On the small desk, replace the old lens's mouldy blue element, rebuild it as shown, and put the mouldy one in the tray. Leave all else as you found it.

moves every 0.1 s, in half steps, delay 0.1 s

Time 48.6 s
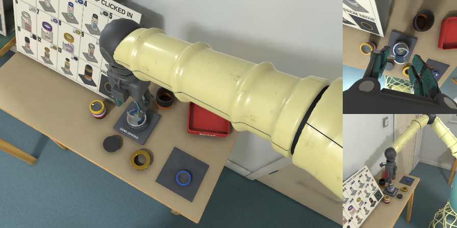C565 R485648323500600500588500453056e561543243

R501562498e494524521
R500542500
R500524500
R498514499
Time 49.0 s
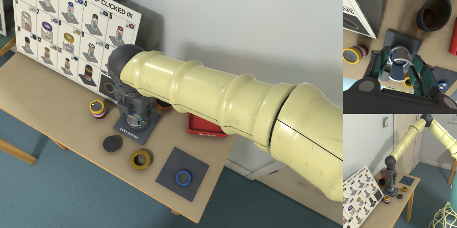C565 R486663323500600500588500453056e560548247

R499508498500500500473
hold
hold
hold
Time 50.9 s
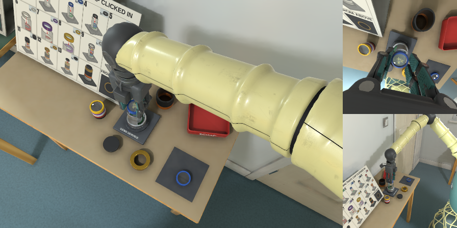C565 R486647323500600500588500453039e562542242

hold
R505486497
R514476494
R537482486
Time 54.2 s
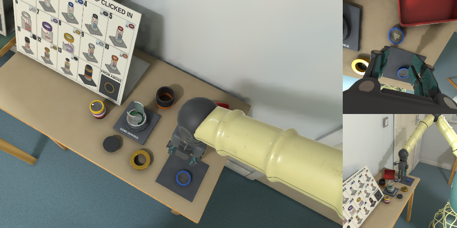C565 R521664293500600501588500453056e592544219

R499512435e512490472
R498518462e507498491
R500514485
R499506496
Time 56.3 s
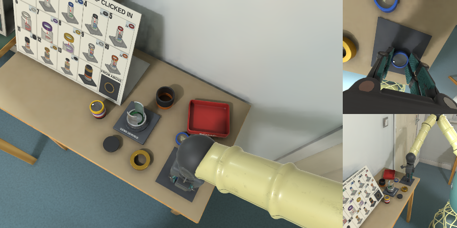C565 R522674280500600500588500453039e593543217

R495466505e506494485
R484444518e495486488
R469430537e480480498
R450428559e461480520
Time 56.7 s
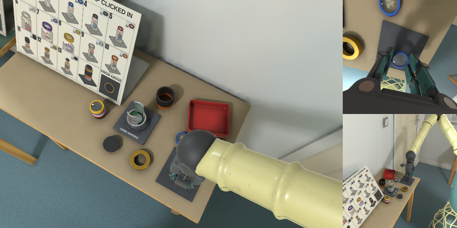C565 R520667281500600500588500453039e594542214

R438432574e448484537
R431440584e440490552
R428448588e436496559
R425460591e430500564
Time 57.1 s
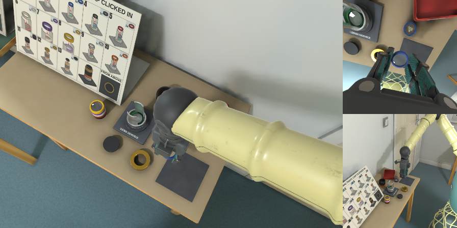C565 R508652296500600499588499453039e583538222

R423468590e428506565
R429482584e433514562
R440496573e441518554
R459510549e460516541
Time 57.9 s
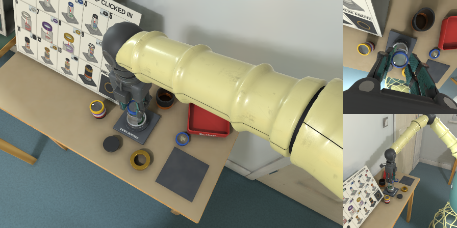C565 R486647323500600500588500453039e561543242

hold
R499504498
R499506498
R501510498
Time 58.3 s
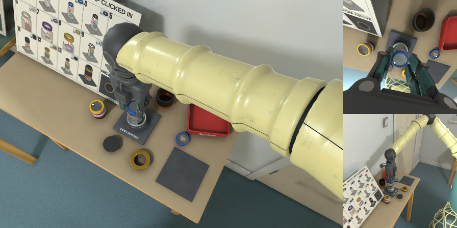C565 R486648323500600500588500453039e561543242

R500512500
R500520500
R500526500
R498534499
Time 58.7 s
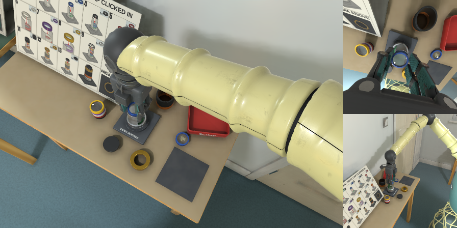C565 R486651323500600500588500453039e561544243

R498540499e500516516
R500542500e501520517
R500540500e500516515
R500530500e497512510
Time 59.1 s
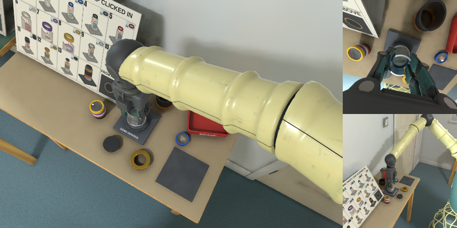C565 R486659323500600500588500453039e561547246

R498520499e498506506
R501512498
R500508500
hold
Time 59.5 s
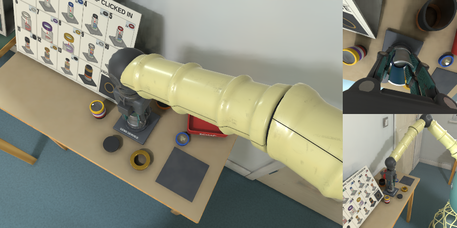C565 R486665323500600500588500453039e560549248

hold
hold
R500502500500500500517
hold
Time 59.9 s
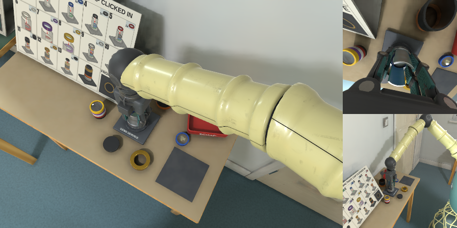C565 R486665323500600500588500453039e560549248

hold
hold
R499492498
R500478500
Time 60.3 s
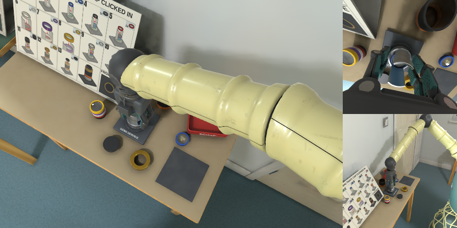C565 R486664323500600500588500453056e560549248

R500456500
R500432500e509476476
R496426501e509476476
R493438502e501480482
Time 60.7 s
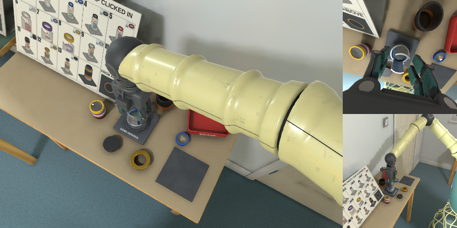C565 R486654323500600500588500453056e561545245

R473454507e483486495
R449468513e462492510
R422488520e440500529
R399508526e422512542
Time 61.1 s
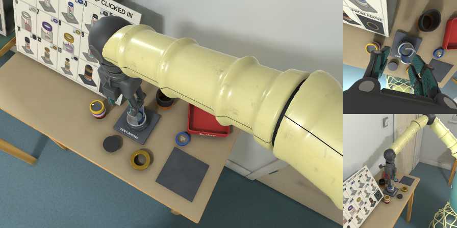C565 R478645325500600500588500453056e557542244

R397532525e418522548
R413550521e429528545
R442552513e451528534
R471548506e475522522
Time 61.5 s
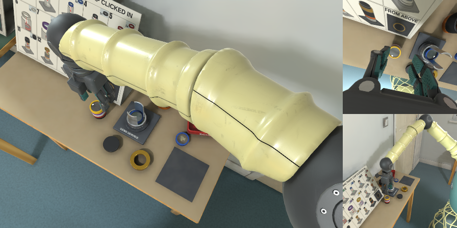C565 R458652330501600499588499453056e540546254

R489532503e490514512
R498514501
R500502500502500501500
hold
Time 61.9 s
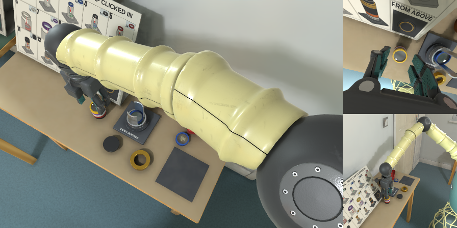C565 R456658330500600500588500453056e536550257

hold
R500512500
R500524500
R500540500
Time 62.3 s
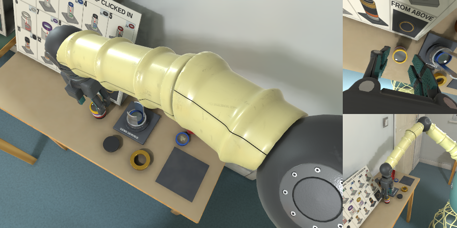C565 R456659330500600500588500453056e536550257

R500548500e498522516
R501554498e499526518
R501550498e496522515
R499536498e495516511
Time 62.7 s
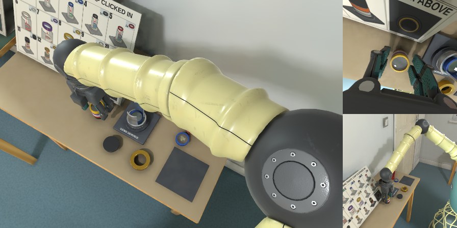C565 R456670330500600500588500453056e536554260

R498524499
R500516500
R500510500
hold
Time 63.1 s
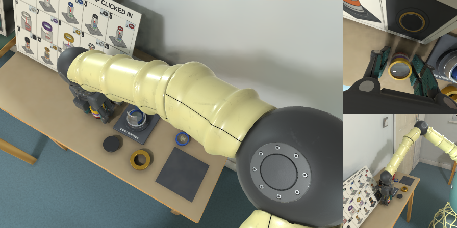C565 R456675330500600500588500453056e534557262

hold
R500500500500500500473
hold
hold
hold
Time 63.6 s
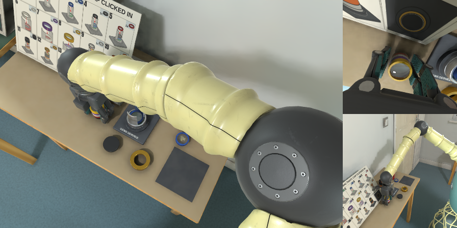C565 R456676330500600500588500453044e534557262

hold
hold
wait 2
R500484500
R502464499
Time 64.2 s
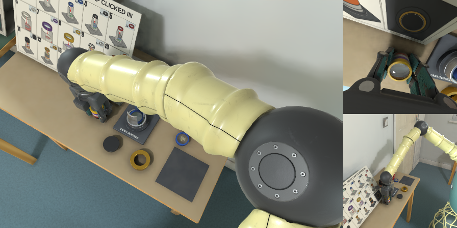C565 R456675330500600500588500453039e534557262

R509434496e519470476
R518412495e530462469
R538400492e543456458
R558398487e558454450
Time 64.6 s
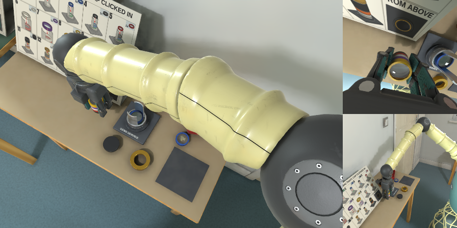C565 R459660329500600501588500453039e538551258

R580416481e571460447
R591440478e575470448
R589474479e570484457
R578498480e559496469
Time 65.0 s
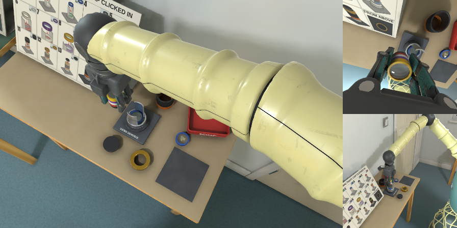C565 R478644325500600501588501453039e556542244

R551518487
R526526495
R509518498
R502506499
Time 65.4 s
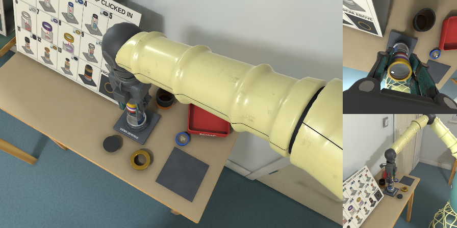C565 R486648323500600500588500453039e561543242

hold
hold
R500502500
R500506500
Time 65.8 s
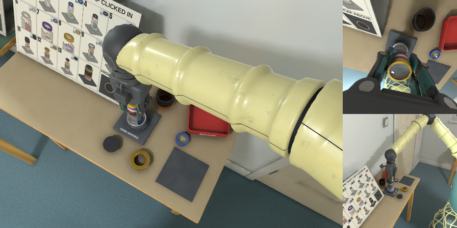C565 R486648323500600500588500453039e561543242

R500508500
R500510500
R498514499
R500520500
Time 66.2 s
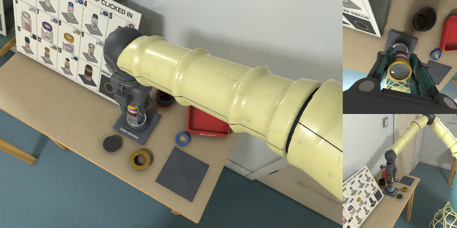C565 R486650323500600500588500453039e561543243

R500530500e503514511
R500536500
R500536500
R498530499
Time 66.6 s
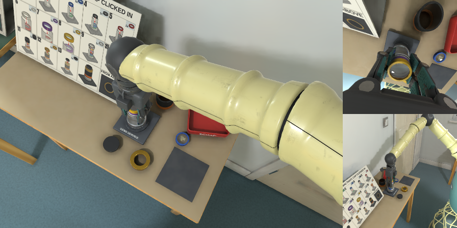C565 R486658323500600500588500453039e561546246

R500522500
R500516500
R500510500
hold
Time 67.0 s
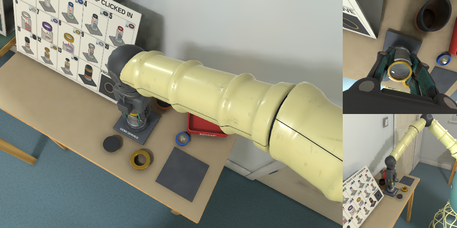C565 R486662323500600500588500453039e560547247

R500500500
hold
hold
R500500500500500500517
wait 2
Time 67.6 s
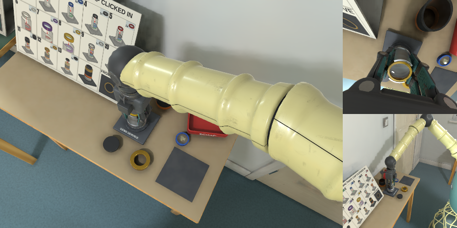C565 R486663323500600500588500453045e560548247

hold
R498492499
R498480499e508496494
R500460500e510490486
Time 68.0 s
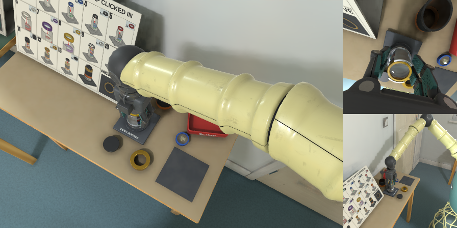C565 R486662323500600500588500453056e560547247

R500442500e508480479
R502438501e506478479
R503450505e504484485
R518466517500500500505e508496492
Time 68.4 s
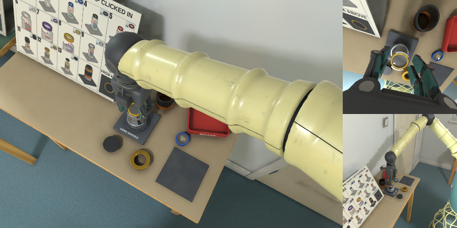C565 R486651323500600500589500453056e562544243

R538478536e517510499
R560492552500500500516e523522506
R575510567e525534515
R572528568e521542522
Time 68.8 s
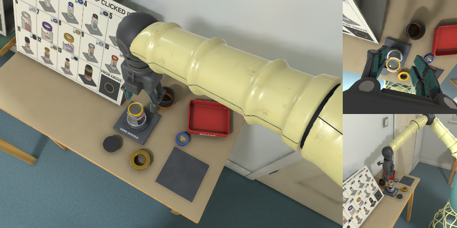C565 R496646332500600500588500453072e566547244

R558544554500500500500e516542525
R538546536e509534521
R518542517e504524516
R505530505
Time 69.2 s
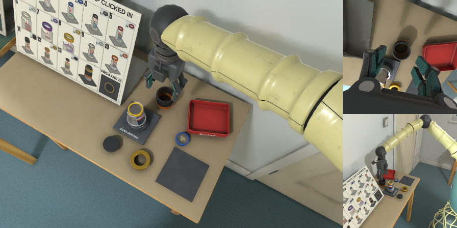C565 R507654342500600499588500453072e569554248

R502514501
R500502500
hold
hold
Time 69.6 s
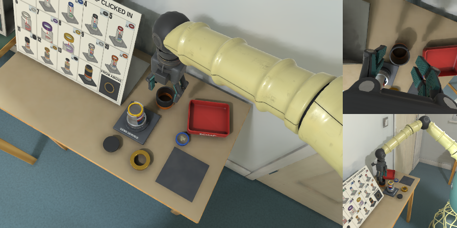C565 R508658342500600500588500453072e569556249

hold
R501510498
R501524498
R500540500
R500550500e500522515
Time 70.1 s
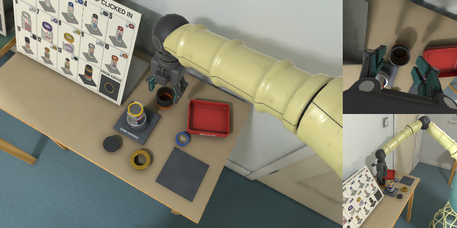C565 R508661342500600500588500453072e569557250

R499554498e502526515
R500550500e500524515
R500538500e499516512
R498526499e498510508
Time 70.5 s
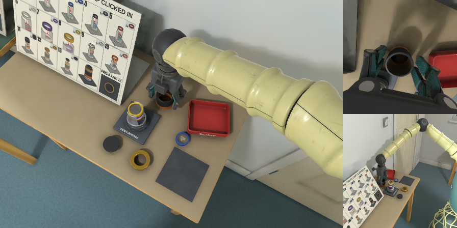C565 R508671342500600500588500453072e569562253

R498514499e499506504
R501508498
R500504500
hold
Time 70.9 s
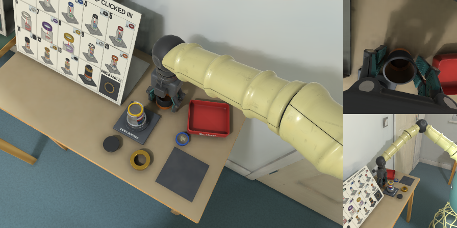C565 R508675342500600500588500453072e568563254

R500500500500500500473
hold
hold
hold
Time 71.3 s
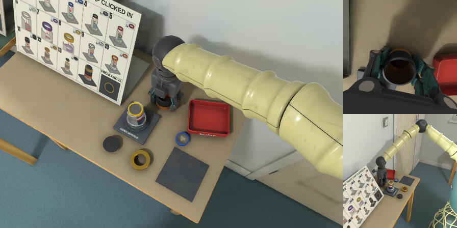C565 R508676342500600500588500453055e569563254

R498500499
hold
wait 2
R500484500
R498464499
